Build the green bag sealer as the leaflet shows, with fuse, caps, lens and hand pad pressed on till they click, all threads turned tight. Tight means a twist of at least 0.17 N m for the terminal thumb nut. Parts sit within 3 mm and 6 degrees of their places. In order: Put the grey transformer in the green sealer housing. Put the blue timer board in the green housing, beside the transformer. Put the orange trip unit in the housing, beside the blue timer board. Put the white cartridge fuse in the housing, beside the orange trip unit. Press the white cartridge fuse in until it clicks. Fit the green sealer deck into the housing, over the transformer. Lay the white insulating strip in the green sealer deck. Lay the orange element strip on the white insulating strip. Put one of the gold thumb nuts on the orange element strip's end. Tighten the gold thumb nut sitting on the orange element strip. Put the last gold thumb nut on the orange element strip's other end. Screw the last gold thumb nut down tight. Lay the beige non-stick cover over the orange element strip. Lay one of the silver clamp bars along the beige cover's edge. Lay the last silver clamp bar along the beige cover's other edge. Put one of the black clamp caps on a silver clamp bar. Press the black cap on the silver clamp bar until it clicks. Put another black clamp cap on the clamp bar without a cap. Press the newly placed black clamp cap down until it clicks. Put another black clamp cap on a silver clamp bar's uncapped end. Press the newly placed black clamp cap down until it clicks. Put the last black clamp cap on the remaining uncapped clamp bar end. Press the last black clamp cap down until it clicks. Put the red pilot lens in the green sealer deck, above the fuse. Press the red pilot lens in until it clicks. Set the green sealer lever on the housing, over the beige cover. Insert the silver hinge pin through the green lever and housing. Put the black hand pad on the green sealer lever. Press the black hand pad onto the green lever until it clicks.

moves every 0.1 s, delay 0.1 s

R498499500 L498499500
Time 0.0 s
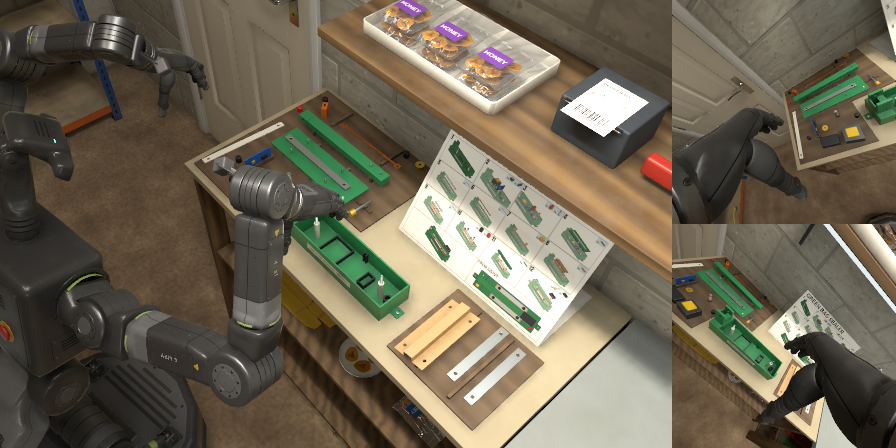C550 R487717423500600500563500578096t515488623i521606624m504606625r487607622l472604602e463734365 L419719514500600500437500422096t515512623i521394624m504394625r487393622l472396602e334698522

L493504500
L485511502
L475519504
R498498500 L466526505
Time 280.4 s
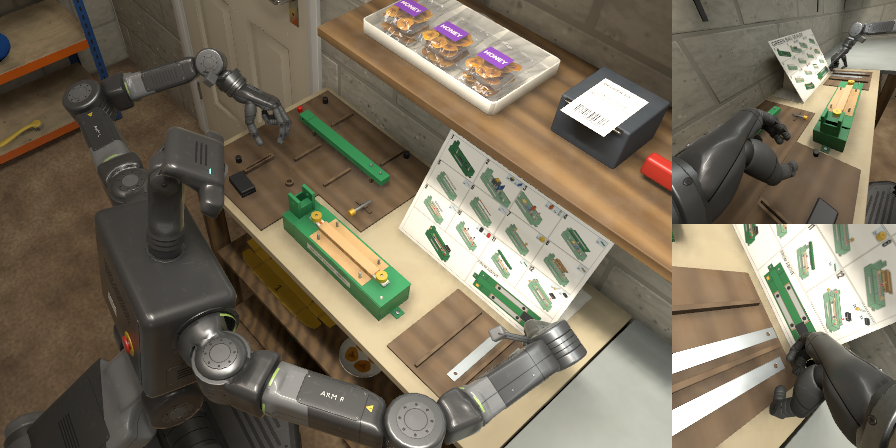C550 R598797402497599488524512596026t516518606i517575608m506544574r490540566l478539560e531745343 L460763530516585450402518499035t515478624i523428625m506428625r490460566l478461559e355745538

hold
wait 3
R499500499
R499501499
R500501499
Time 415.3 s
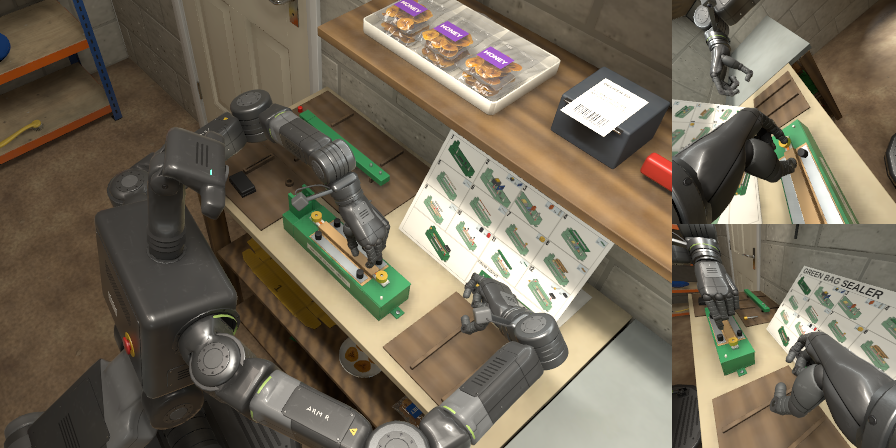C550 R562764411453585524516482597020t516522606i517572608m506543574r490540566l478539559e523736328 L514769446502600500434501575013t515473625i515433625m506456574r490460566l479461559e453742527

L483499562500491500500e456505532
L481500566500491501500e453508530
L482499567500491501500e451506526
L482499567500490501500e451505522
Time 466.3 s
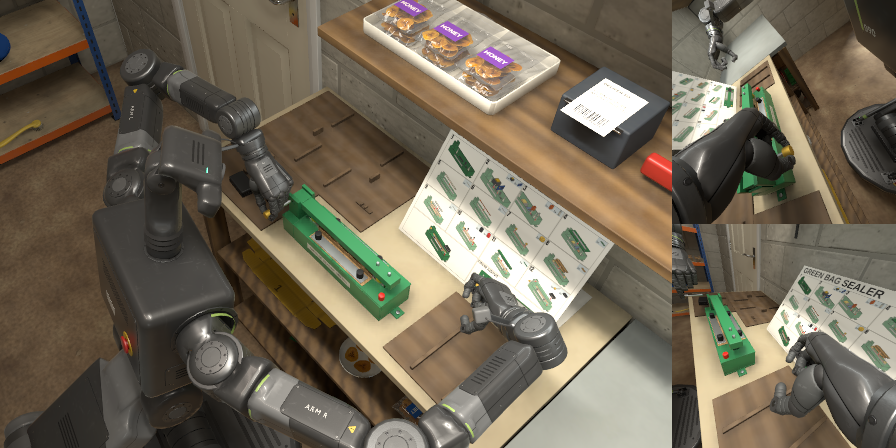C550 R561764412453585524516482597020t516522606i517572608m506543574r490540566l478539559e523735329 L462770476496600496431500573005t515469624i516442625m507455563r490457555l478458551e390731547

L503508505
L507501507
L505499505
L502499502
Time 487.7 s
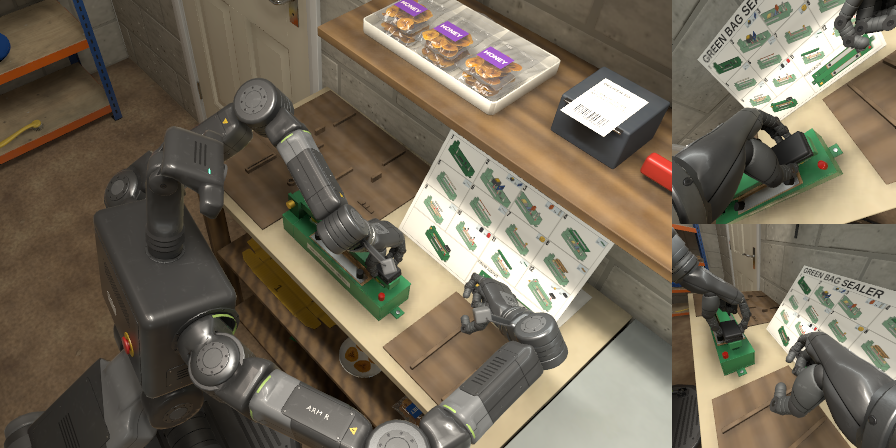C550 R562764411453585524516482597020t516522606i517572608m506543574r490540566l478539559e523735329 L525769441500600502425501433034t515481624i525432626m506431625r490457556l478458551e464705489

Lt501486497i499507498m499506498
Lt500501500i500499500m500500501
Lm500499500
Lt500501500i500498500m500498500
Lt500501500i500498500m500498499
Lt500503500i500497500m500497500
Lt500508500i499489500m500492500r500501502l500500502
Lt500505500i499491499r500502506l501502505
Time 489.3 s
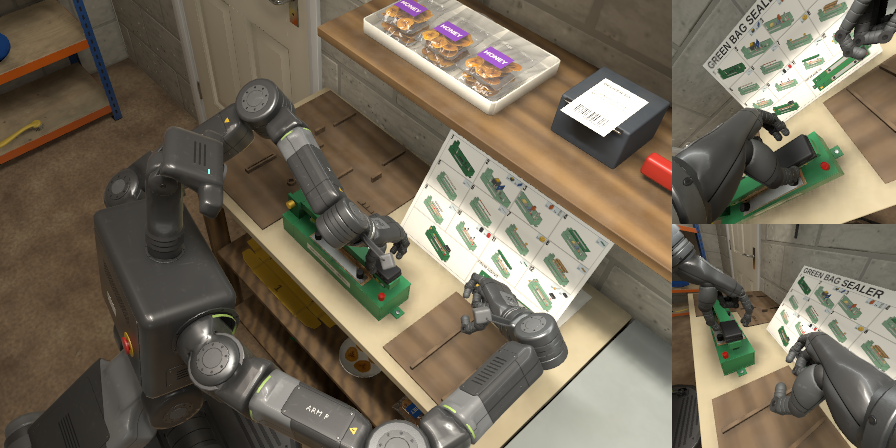C550 R562764412453585524516482597020t516522606i517572608m506543574r490540566l478539559e523735329 L525765441500600502424501436050t515486624i524421625m506421626r490461564l478460558e465707492

L499497500500518500500r500499501
L499499500500519500500m500501500r500499501l501501501
L499498500500521500500t500495500i500505500m500506500
L498499500499524500500
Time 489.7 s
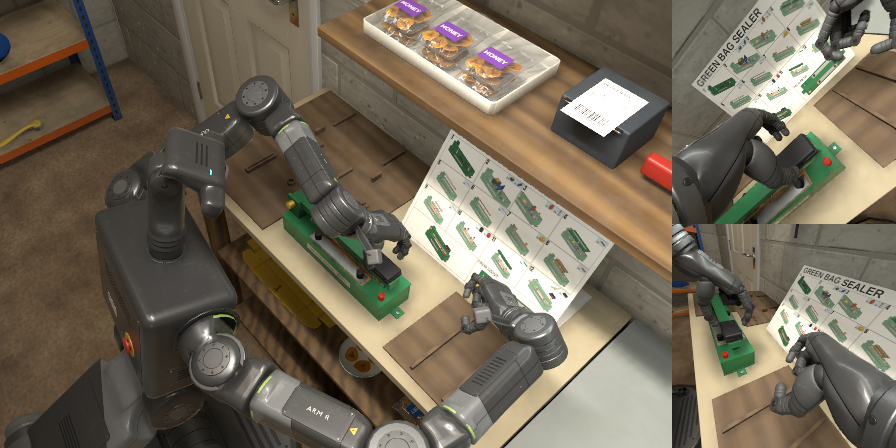C550 R562765412453585523517482597020t516522606i517572608m506543574r490540566l478539559e523735328 L525763441500600502413501451050t515486624i524421625m506421626r490460565l478460559e464710498

L499498500499527500500t500495500i500505500m500506500
L498499500499530500500t500496500i500505500m500506500
L499499500500531500500t500496500i500505500m500506500e492513522
L498499500500532500500t500496500i500505500m500506500
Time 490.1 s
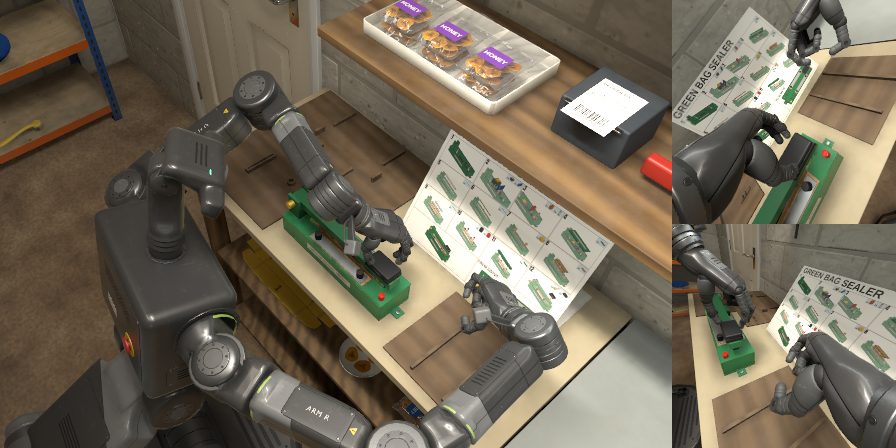C550 R562764412453585524517482597020t516522606i517572608m506543574r490540566l478539559e523735328 L525763441501600501401501489038t515480624i524427625m506428626r490460566l479461560e461715507

L499499500500532500500t500496500i500505500m500506500
L499500500499532501500t500496500i500505500m500506500
L499499500499531501500t500496500i500505500m500506500
L498499500500532500500t500496500i500505500m500506500
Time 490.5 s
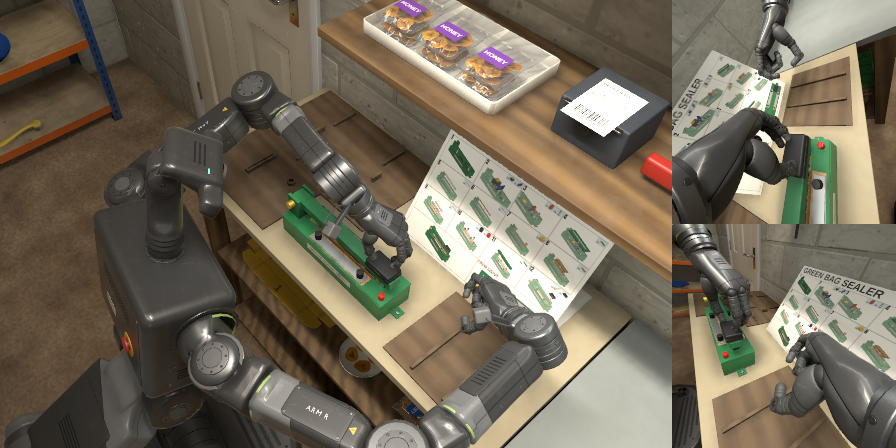C550 R562764411453585524516482597020t516522606i517572608m506543574r490540566l478539559e523735328 L525763441501600501404500528027t515476624i524433625m506435626r490460566l479461560e459722515

L498499500500531500500t500495500i500505500m500506500e502518504
L499499500500531500500t500495500i500505500m500506499
L499498500500526500500t500495500i500505500m500506499
L499500500500518500500t500495500i500505500m500506500
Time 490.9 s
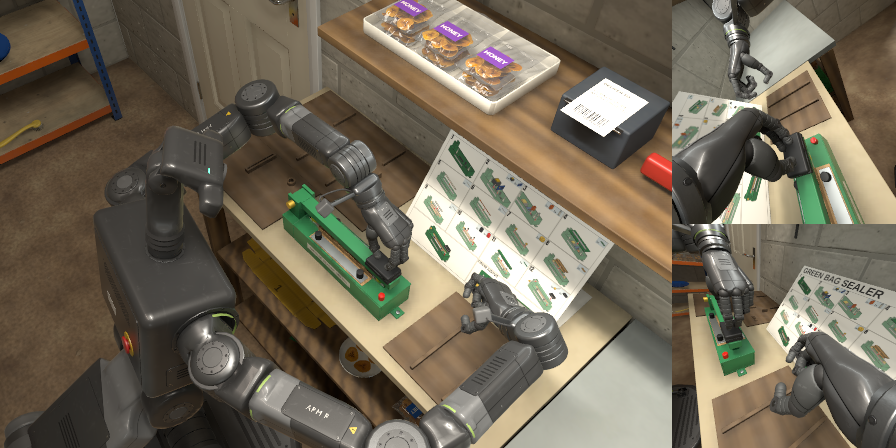C550 R562764412453585524516482597020t516522606i517572608m506543574r490540566l478539559e523735328 L525763440500600500428500570014t515471624i524440625m506444626r490460566l479461560e459729517

L499501500500510500500t500495500i500505500
L498504501t500495500i500506500
L498503501t500495500i499506500
Lt500495500
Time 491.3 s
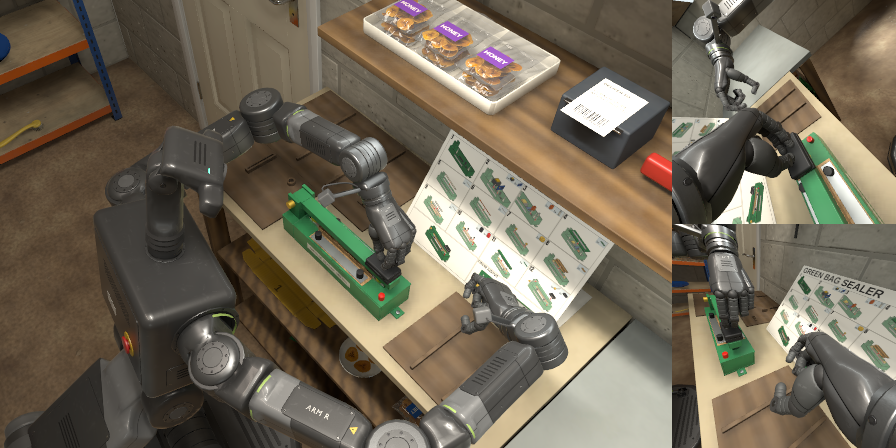C550 R562764411453585524517482597020t516522606i517572608m506543574r490540566l478539559e523735328 L525764440500600500442500581002t515465624i524446626m506449626r490460566l479461560e461733516

L499501501500500500500t500495500
Lt500496500i500502499
Lt501488496i499506498m499505497r500500499l500500499
Lt502482492i498509496m499509495r500500497l500500497
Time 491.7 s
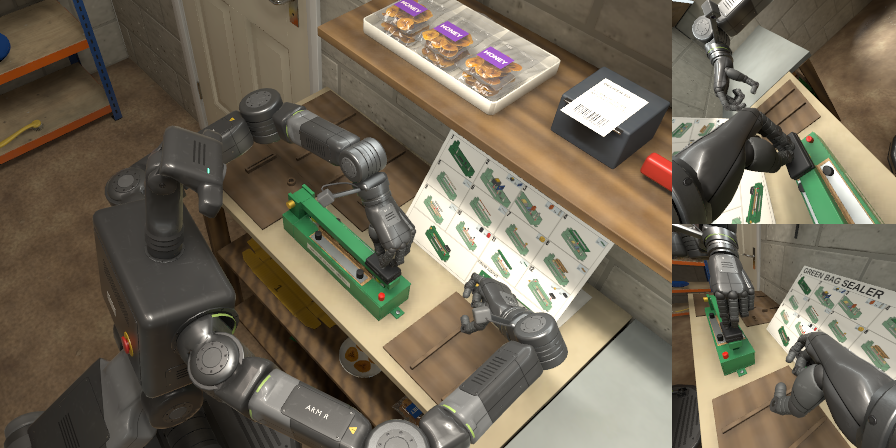C550 R562764412453585524516482597020t516522606i517572608m506543574r490540566l478539559e523735328 L525764440500600500442500581000t515460625i524449626m506449626r490460566l479461560e461733516

L499503500t502476488i496512494m499511493
L498505500t503475487i496513494m499512493r500500497l501500497
L498507501r500500497l501499497
L499509501t503476488
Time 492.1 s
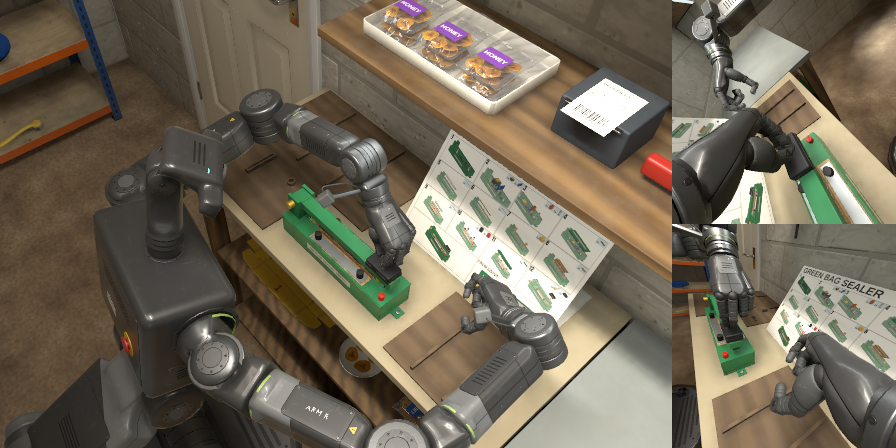C550 R562764411453585524516482597020t516522606i517572608m506543574r490540566l478539559e523735328 L525765440500600500442500581000t515457623i523451625m507452624r490460563l479461557e461734516

L499512502i495510495m499510494r500500497l500500498
L498513502r500500497l500500498
L498515502l500500498
L498517502r500499498l500499498
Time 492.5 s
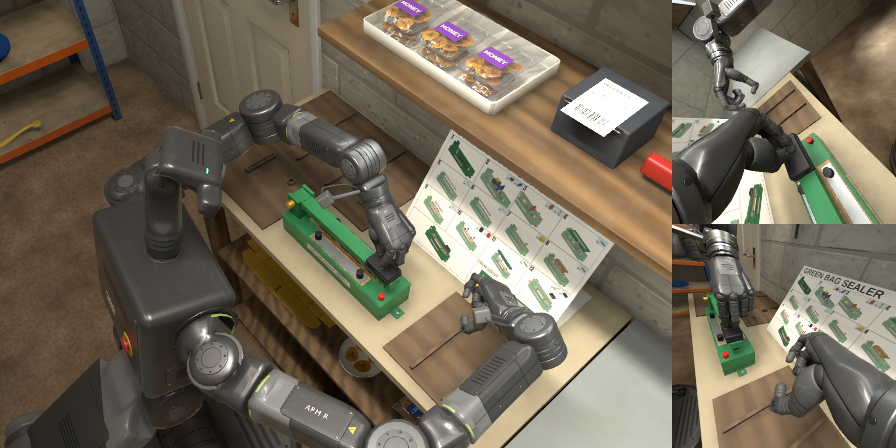C550 R561764411453585524516482597020t516522606i517572608m506543574r490540566l478539559e523735329 L525765440501600499442501581000t515455622i524454624m505453624r490460559l479460554e461734516

L499520502
L499522503r499499499l500499499
L499525503r499499499l500499499
L499527503
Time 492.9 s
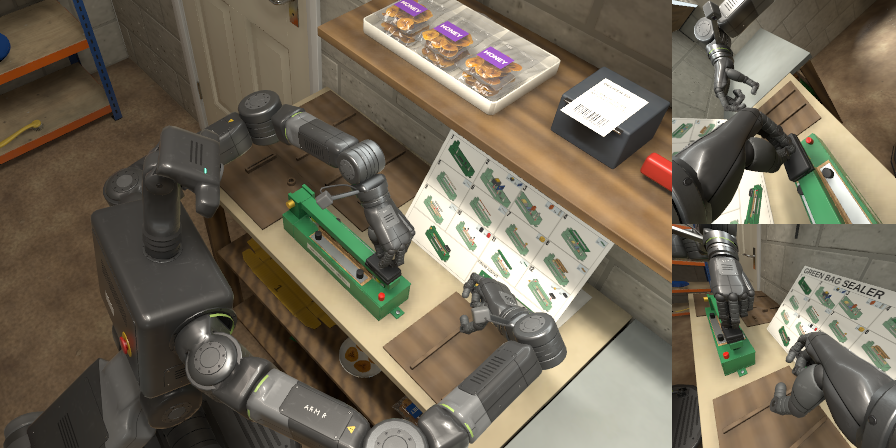C550 R561764411453585524516482597020t516522606i517572608m506543574r490540566l478539559e523735329 L525765440501600498442502581000t515455622i524454624m506453624r490459557l479459552e461735516

R501500501 L500500501501500501500r500499499
L501500501500500500500r500499499
hold
Li496510495r500499499
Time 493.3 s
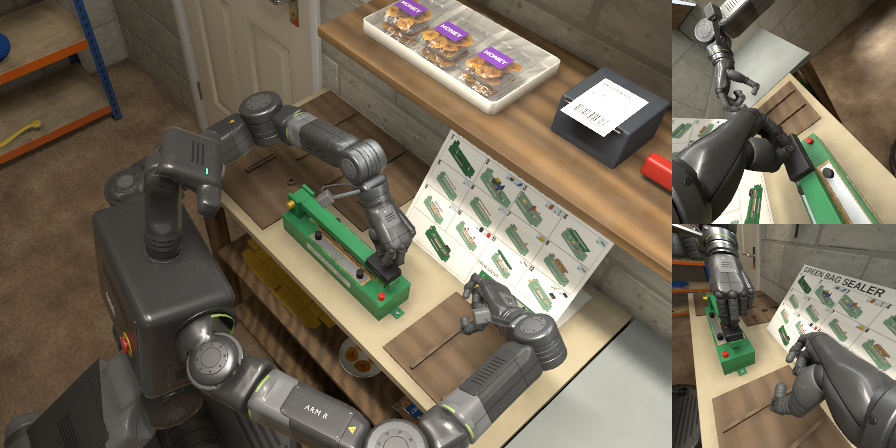C550 R562765411453585523517482597020t516522606i517572608m506543574r490540566l478539559e523735329 L526765440501600498442502581000t515454622i524453624m506453624r490458556l478459551e461735516

hold
hold
L499502501
Lt502483491i497508496m499507495r500499499l500499499
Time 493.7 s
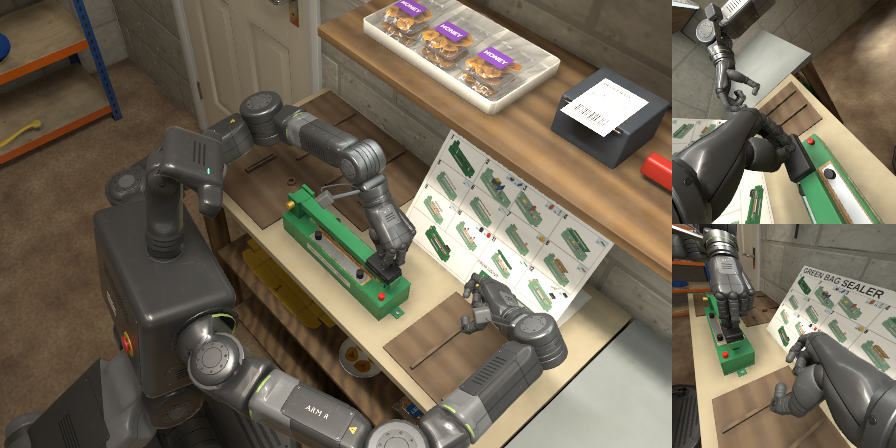C550 R562764411453585524517482597020t516522606i517572608m506543574r490540566l478539559e523735328 L526765440502600498442503581000t515454622i524452624m506453624r490457556l478459551e461735517

L498495501t501492495i499502498m499500498r500500501l500500501
L498486501t499509500i500489501m500488501r500501503l501502505
L499478500t499523502i500481502m501479503r500501507l501502505
L499478500t498523503i500482501m500480503r500502505l501502507
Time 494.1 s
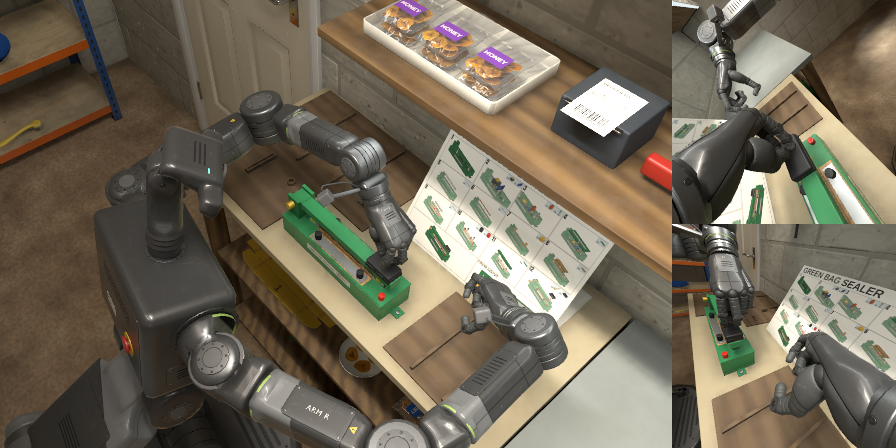C550 R562765412453585524517482597020t516522606i517572608m506543574r490540566l478539559e523735329 L526763440502600498442503581000t515452620i525449625m504451623r490458557l478459552e461734516

L498486500m501488502r500501503
Lt500506501i500496500r500500502
Lm502500500r500500502
Lt501500501i499501500r500500502l500500501
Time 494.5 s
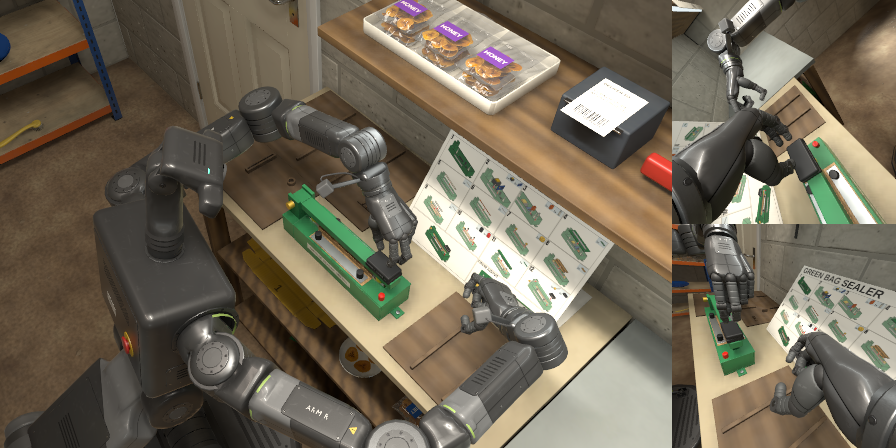C550 R562764412453585524516482597020t516522606i517572608m506543574r490540566l478539559e523735328 L526757440502600498442503581028t513475623i525431626m505431626r490459562l479461559e461732515

Lr500500502
L499494500t501505501i499495500m500495500r500500502e500494498
L499484500m500494499
L494473503t501505500m500495500r500501501
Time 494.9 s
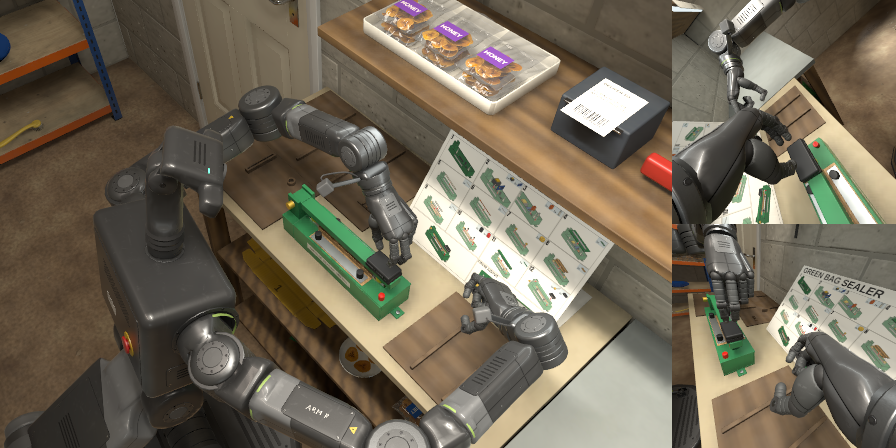C550 R562764412453585524516482597020t516522606i517572608m506543574r490540566l478539559e523735328 L526756440502600498442503581033t514477625i524429626m506429626r490459565l479461560e461731515

L485465508m500498500
L477461513
L473462514
L475469512
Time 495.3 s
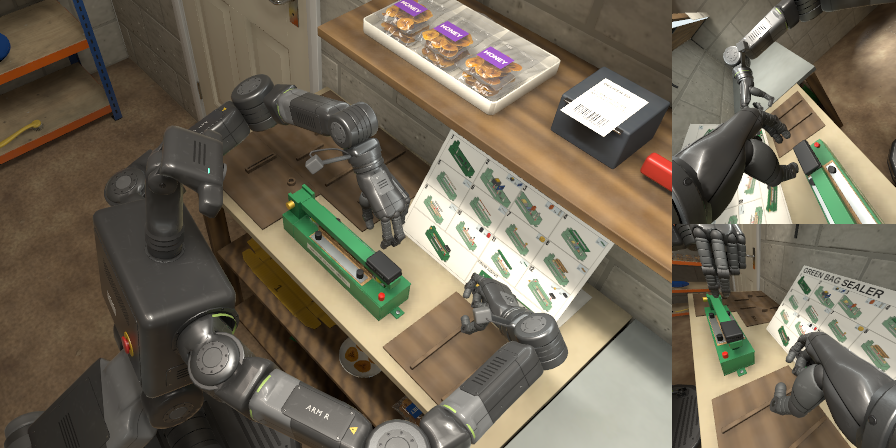C550 R562765412453585524516482597020t516522606i517572608m506543574r490540566l478539559e523735328 L520742443502600498442503581039t515481624i524426626m506426625r490460566l479461560e458725517

L482479508e490488506
L490488505
hold
hold
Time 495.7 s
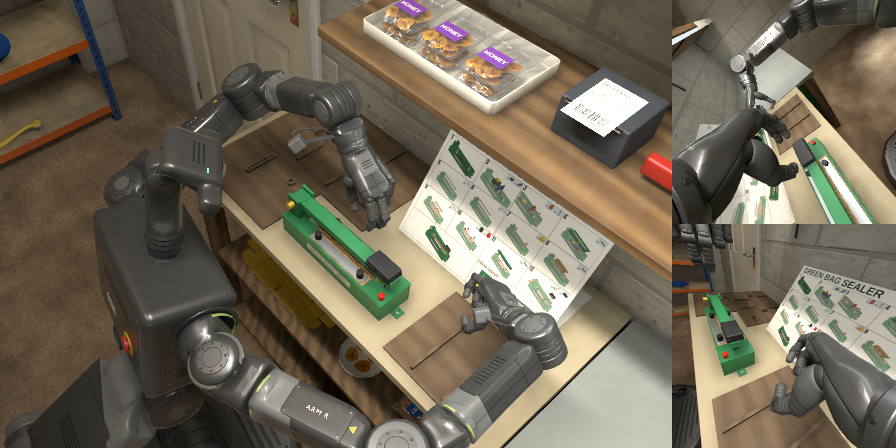C550 R562765412453585524516482597020t516522606i517572608m506543574r490540566l478539559e523735329 L514735446502600498442503581039t515481624i524426626m506426625r490460566l479461560e453720520

hold
hold
L493503505t500494500i500507500m500505500
L485508511500499500500
L474516521i500507500m500505500
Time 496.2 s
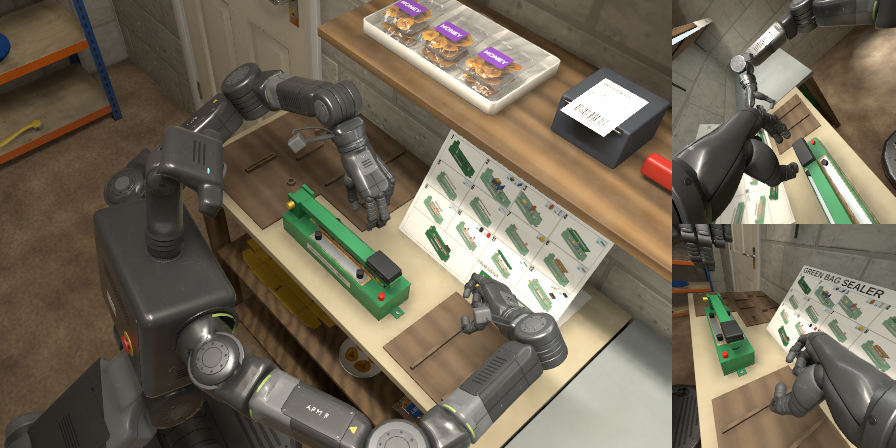C550 R562765412453585524516482597020t516522606i517572608m506543574r490540566l478539559e523735329 L514735446502600498442503581039t515481624i524426626m506426625r490460566l479461560e453720521

L465523528500498500500t500496500i500507499m500505500
L459528533500498501500t500496500i500507499m500505500
L456529535501498501500t500496500i500506500m500505500e456521534
L456530535501498501500t500496500i500505500m500505500e452521531
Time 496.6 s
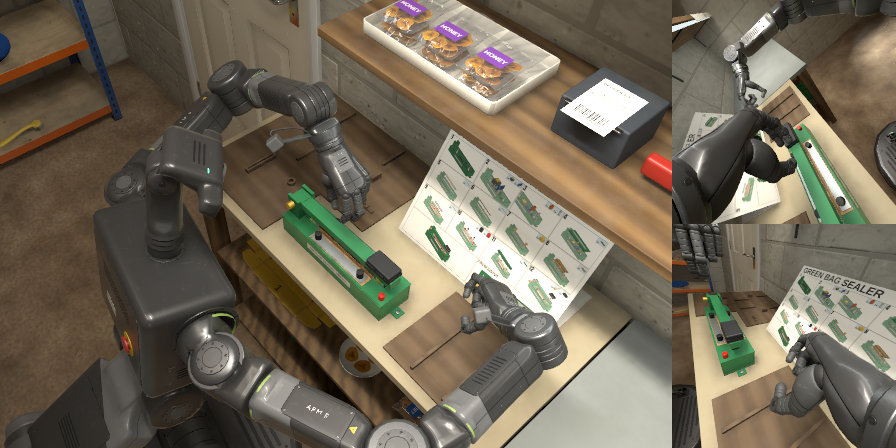C550 R562765412453585524516482597020t516522606i517572608m506543574r490540566l478539559e523735329 L501744457502600498440503580022t515473624i524437625m506434626r490460566l479461560e441727533

L455530536501498501500t500496500i500505500m500505500e447521528
L455531536500498501500t500496500i500506500m500506500e443523524
L456530536500498501500t500495500i500505500m500506500
L459528533501498501500t500495500i500506500m500506500
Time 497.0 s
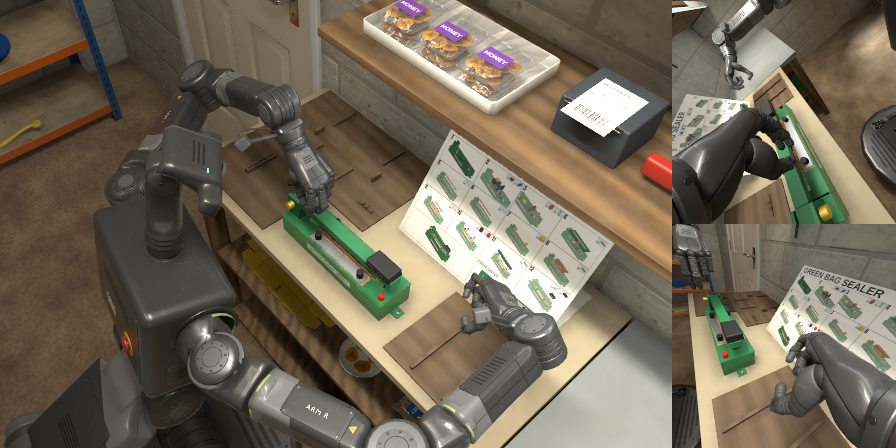C550 R562765412453585524517482597020t516522606i517572608m506543574r490540566l478539559e523735328 L486755469501600499438501578013t515469624i524443625m506439626r490460566l479461560e420736545

L464525528501498501500t500495500m500506500
L474526520t500495500m500506500
L485527512t500495500
L494523505t499495500
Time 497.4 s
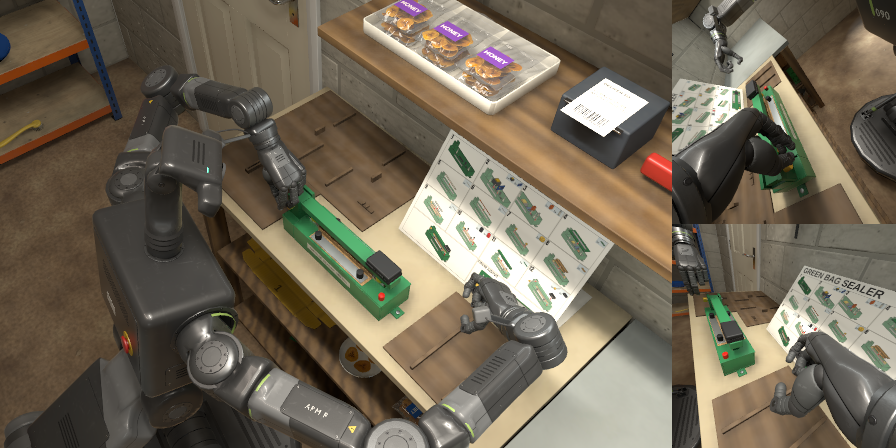C550 R561764412453585524516482597020t516522606i517572608m506543574r490540566l478539559e523735329 L469768483501600500435501576000t516463625i524449626m506448626r490460566l479461560e398743549

L498515501t500497499i499501499m500502499
L499507500t501489496i498505498m500505497r500500498l500500499
Lt502482492i497509496m499509495r500500497l501500497
Lt501487495i498507497m499506496
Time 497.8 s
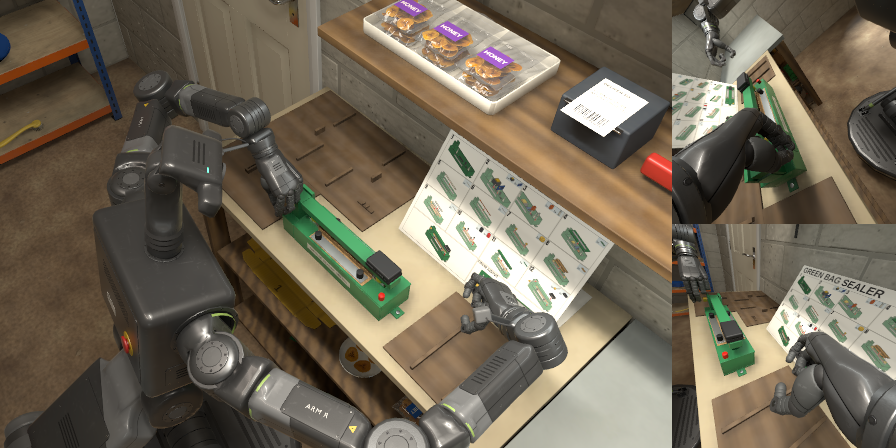C550 R562765412453585523516482597020t516522606i517572608m506543574r490540566l478539559e523735329 L468775484500600500435500576000t515459624i523450625m506450625r490460566l479461559e394746548

Lt500497499i500502499m500501499r500500497l501499497
Lt500498500r500500497l500500497
Lr500500497
Lr500499498l500499498
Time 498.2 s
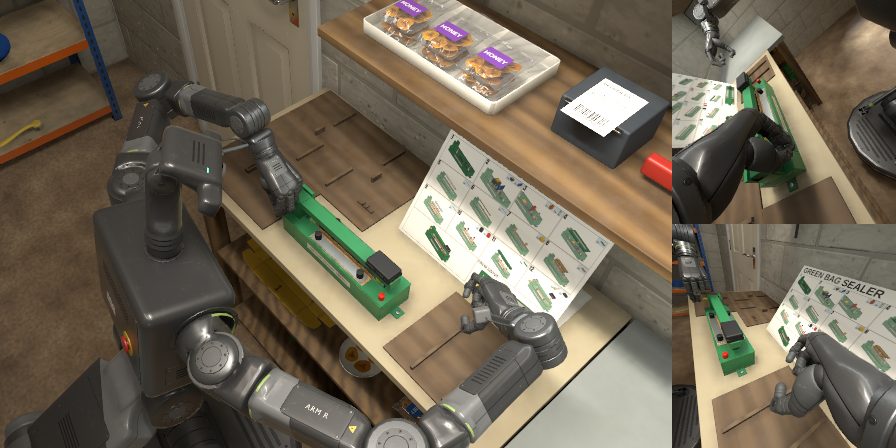C550 R562765412453585524516482597020t516522606i517572608m506543574r490540566l478539559e523735329 L468775484500600500435500576000t515458624i524450625m506450625r490460562l479460556e394746548

L500499499l500499499
Ll500499500
Lr499499501
Ll500500501
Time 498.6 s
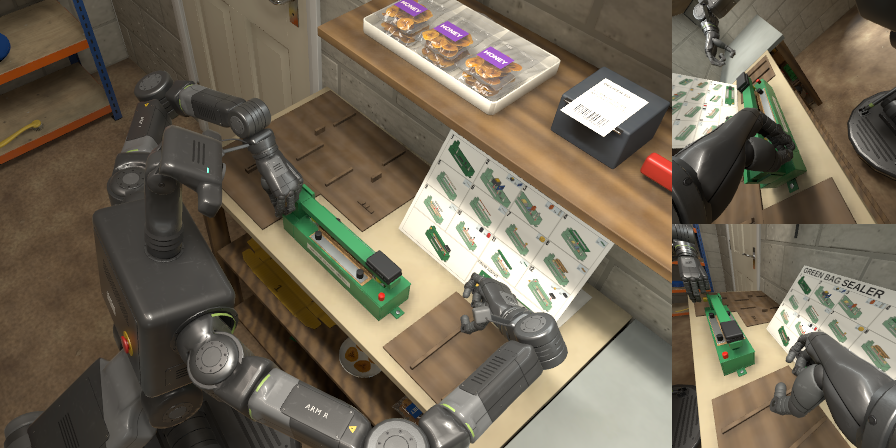C550 R562765412453585524516482597020t516522606i517572608m506543574r490540566l478539559e523735329 L468775484500600500435500576000t515458624i524450625m506450625r490459560l479460554e394746548

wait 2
L500500501
L501500502
L502499503
L503499504
L503499504
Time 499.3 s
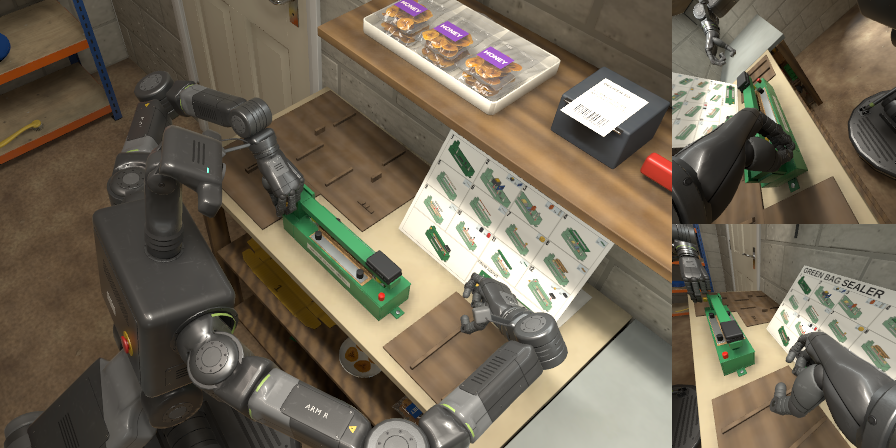C550 R562765412453585524516482597020t516522606i517572608m506543574r490540566l478539559e523735329 L469775484500600500435500576000t515458624i524450625m506450625r490459561l478460555e395747549

L503499503
L502499502
L499499500t500498499m499501500
hold
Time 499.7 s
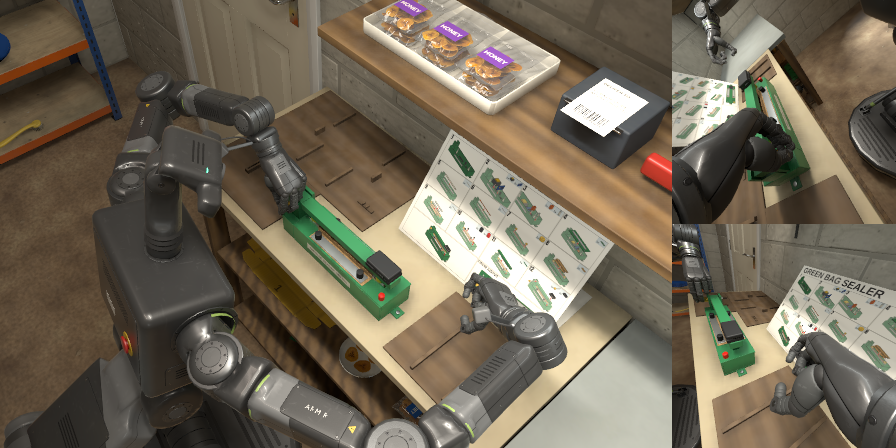C550 R561764412453585524516482597020t516522606i517572608m506543574r490540566l478539559e523735329 L470775485500600500435500576000t515458624i524450625m507450625r490459561l478460555e395747549

Lt500497499m500502500
Lm500502499
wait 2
L495498497
L491495494i499502500
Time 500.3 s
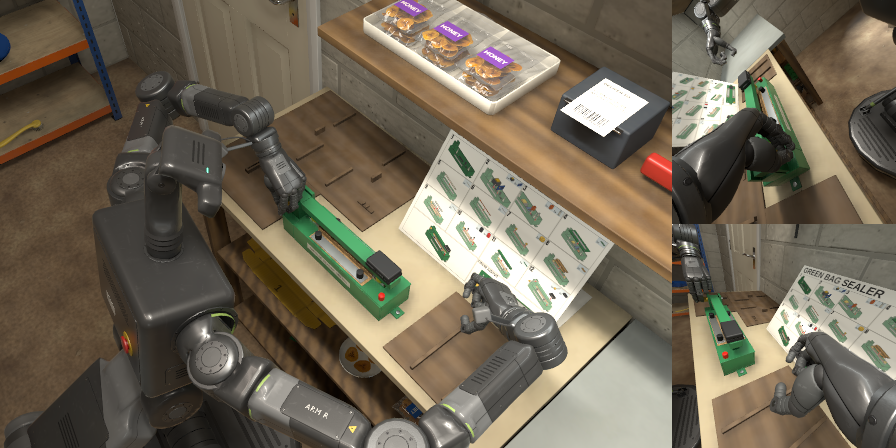C550 R562765412453585524516482597020t516522606i517572608m506543574r490540566l478539559e523735329 L470775485500600500435500576000t515459624i524450625m506450625r490459561l478460555e395747548

L490484492t500501499i500498500m500498499r500500501l501501501
L491472493t500501500m500497500r500500502l501501503
L493459494t500507500i500491500m500490500l500501504
L493452495t500513501i501485501m500486501r500500502
